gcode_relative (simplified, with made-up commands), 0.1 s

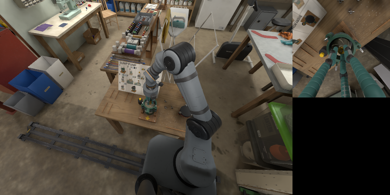R 430 265 183, 0 0 -100, 0 -100 0, 24. Base. Head 15 57. Camera 8 186 914, 52 14 -84, 25 -97 0

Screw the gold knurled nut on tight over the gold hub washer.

G91 G1 X0.1 Y-0.3 Z0.8 A0.0 B0.0 C-12.7 S0.3
